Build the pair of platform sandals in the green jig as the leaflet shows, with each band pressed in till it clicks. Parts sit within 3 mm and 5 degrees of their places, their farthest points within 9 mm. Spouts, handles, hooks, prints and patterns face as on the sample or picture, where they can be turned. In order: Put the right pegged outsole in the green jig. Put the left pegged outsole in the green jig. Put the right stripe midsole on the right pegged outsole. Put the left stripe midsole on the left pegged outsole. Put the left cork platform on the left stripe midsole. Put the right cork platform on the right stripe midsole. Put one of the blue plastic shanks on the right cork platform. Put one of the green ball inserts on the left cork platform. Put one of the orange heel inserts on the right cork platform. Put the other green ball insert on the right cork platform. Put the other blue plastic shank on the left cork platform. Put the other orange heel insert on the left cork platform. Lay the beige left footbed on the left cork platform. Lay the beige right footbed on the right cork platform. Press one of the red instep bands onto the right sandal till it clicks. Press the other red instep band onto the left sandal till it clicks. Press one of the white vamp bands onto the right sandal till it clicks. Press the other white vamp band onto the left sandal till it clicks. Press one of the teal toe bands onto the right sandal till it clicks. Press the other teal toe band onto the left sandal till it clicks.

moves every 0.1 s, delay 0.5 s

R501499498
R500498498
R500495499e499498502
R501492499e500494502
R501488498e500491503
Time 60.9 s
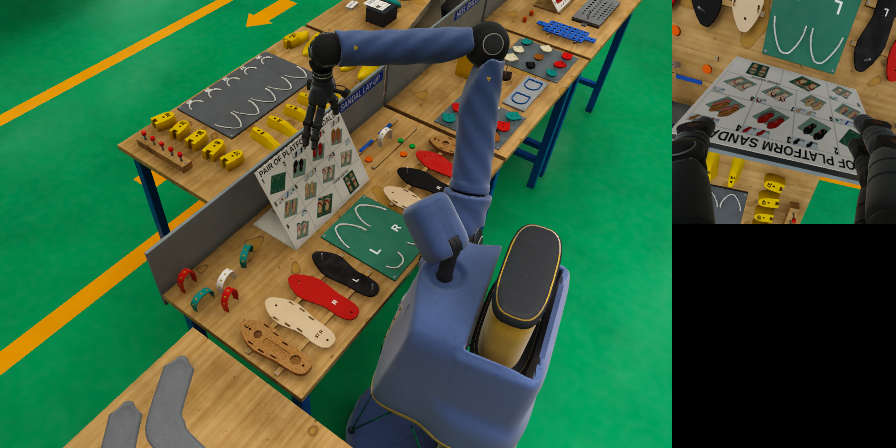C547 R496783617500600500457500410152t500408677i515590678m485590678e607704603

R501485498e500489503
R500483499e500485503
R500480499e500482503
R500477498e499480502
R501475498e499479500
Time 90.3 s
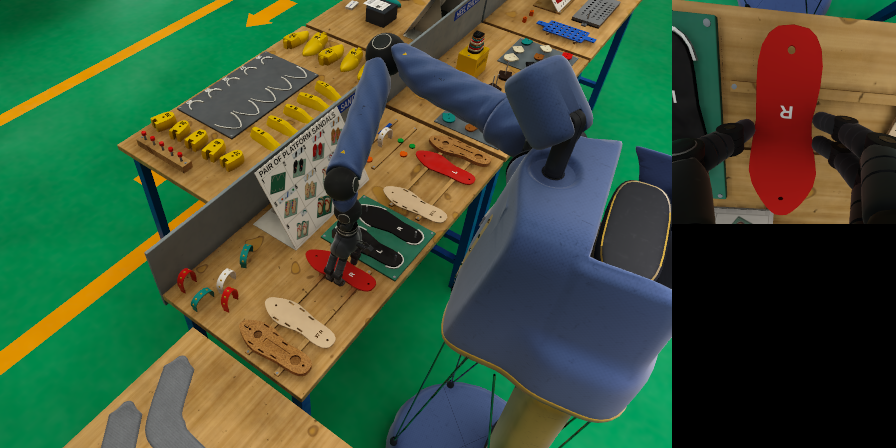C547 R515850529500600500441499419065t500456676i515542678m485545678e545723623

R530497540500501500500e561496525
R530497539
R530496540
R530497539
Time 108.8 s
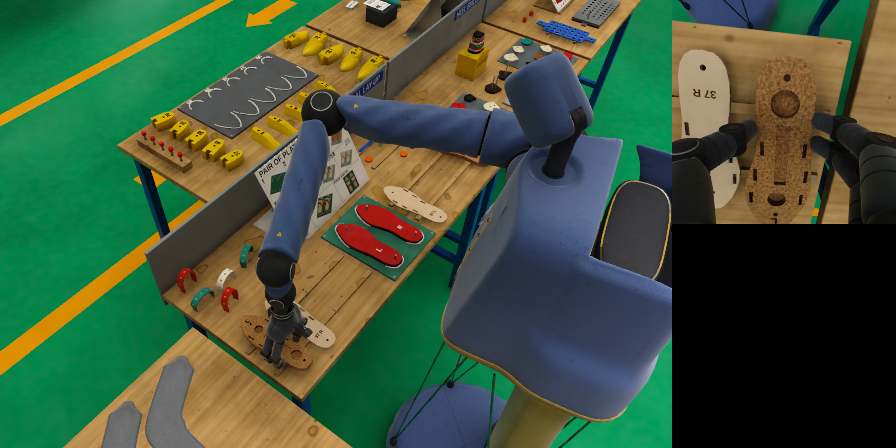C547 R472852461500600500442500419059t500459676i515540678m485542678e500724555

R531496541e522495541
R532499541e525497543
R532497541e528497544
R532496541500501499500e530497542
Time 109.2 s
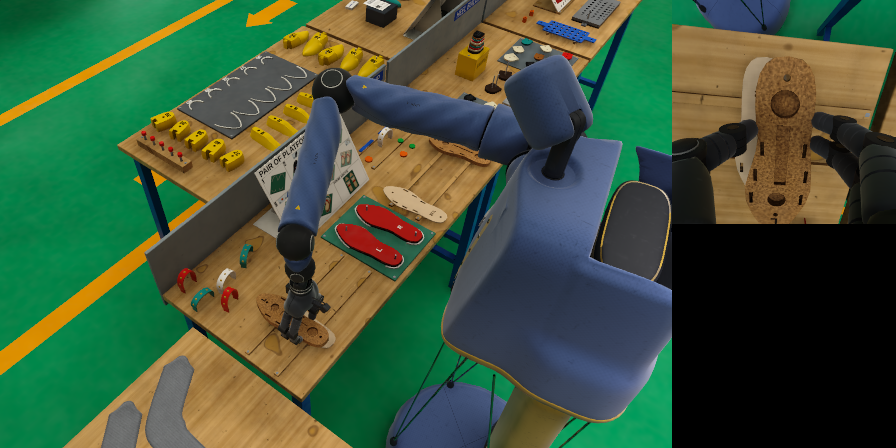C547 R484848477499600500442499418059t500459676i515540678m485542678e506719572

R531497541e532494542
R531497541e534496540
R532497541e537498540
R532497541e540497540
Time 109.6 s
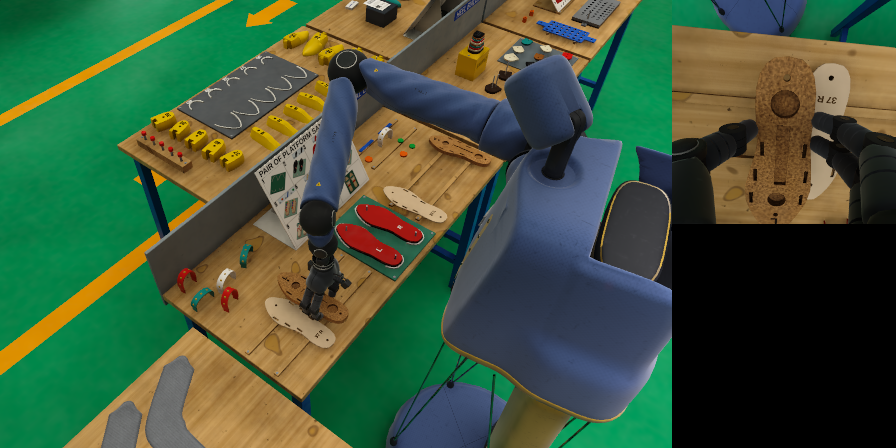C547 R498847496499600500441499419059t500459676i515540678m485542678e516717590

R531497541e542496538
R531497540e546496539
R531497540e549497537
R531496540500501499500e554496537
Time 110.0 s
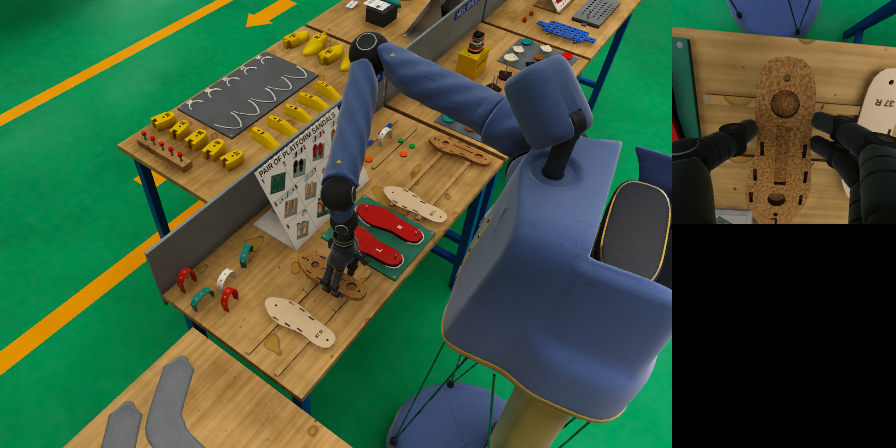C547 R512846515500600499441499419059t500459676i515540678m485542678e531715609

R531496540e556497534
R527498535e552501528
R522503528e544504522
R513505516
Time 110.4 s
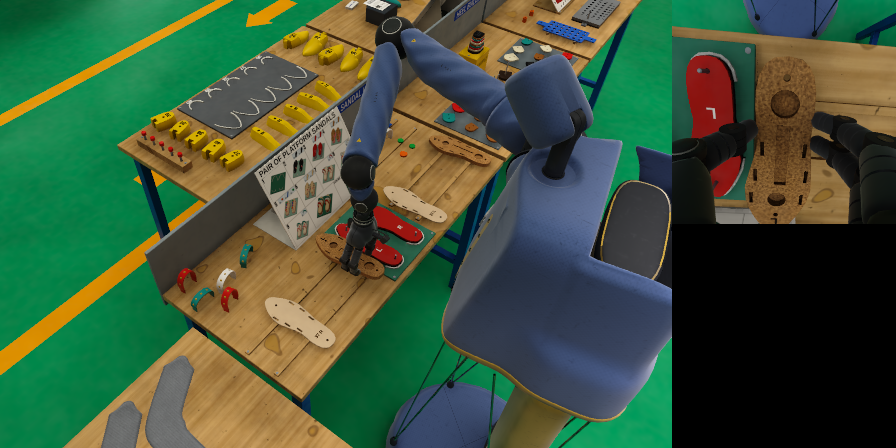C547 R526845534500600499441499419059t500459676i515540678m485542678e549713626

R505506506
R502505501
hold
hold
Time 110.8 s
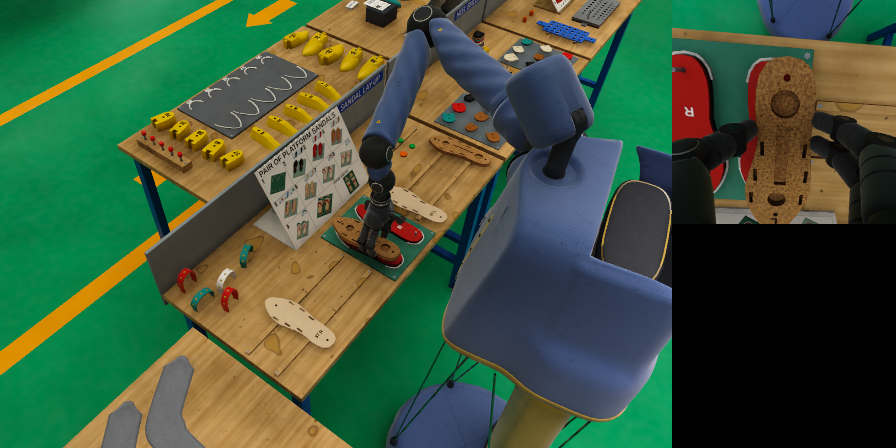C547 R539845551500600499440499420059t500459676i515540678m485542678e573713641

hold
hold
R500502498501501501500
R500505497502501502500
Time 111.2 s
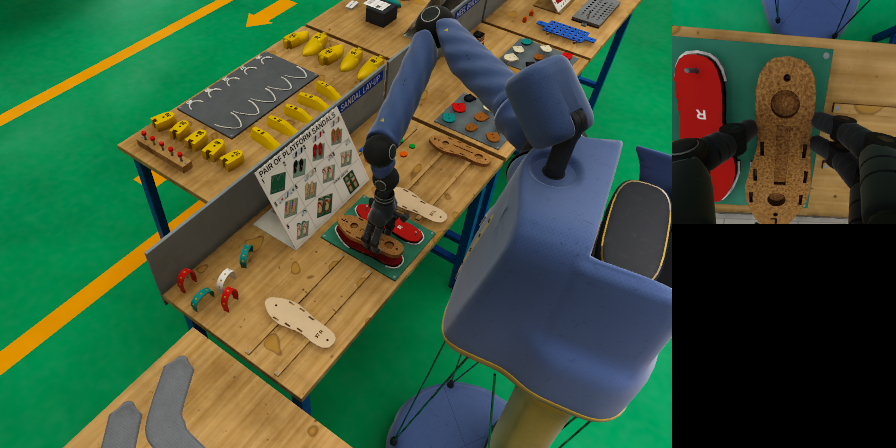C547 R541847555501600499440500420059t500459676i515540678m485542678e579714644

R500507497502500502500
R500508498
R500511498
R500514499
R500514499
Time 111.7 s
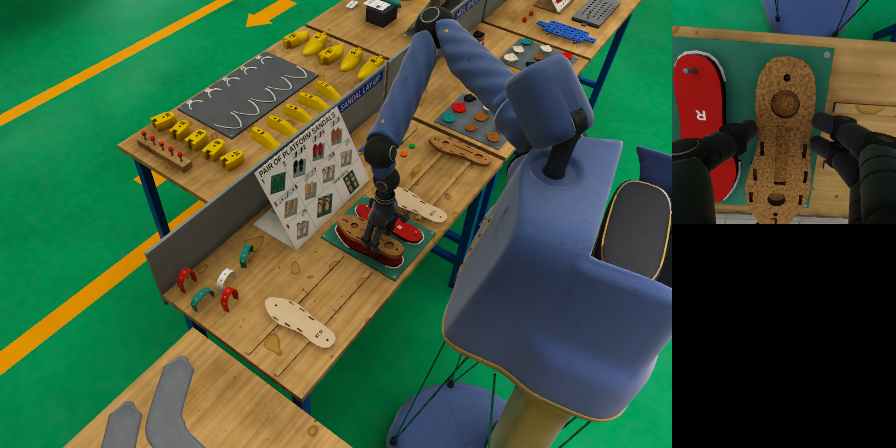C547 R542848555500600500439500420059t500459676i515540678m485542678e579715644

R501511499e501508502
R501508499
R501506499t500523495i500483497m500481497
R501502499t500508499i500494500m500493500
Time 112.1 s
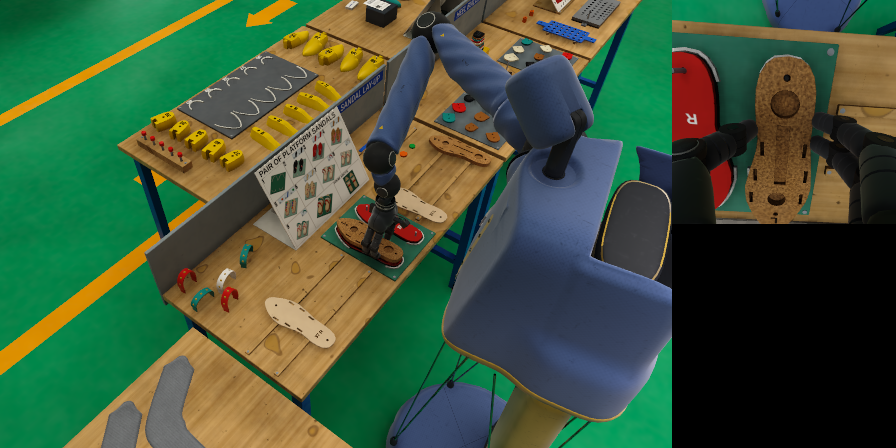C547 R541853554499600501440500420059t500459676i515540678m485542678e577719643

R501499499t500499500i500501500m500501500
Rt500498500i500502500m500502500
Rt500497500i500503500m500503500
R501499498t500496500i500504500m500503500
